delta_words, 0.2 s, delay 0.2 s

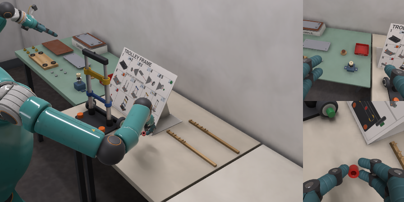R -40 973 1355, -1 86 51, 95 -16 29, 13, tips 0 -16 146, 12 16 146, -12 14 147. L -512 680 1787, 56 63 54, 70 0 -71, 105, tips 0 62 146, 12 -60 146, -12 -60 146. Base. Camera 1823, 0 52 86, 100 1 0

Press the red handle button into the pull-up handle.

R left 2 down 21 near 3 tipaway 13 ccw 7 close 3t500502500i500499500m500497499 L right 0 tipaway 0 open 1t500501500i500501500m500501500 B500500500
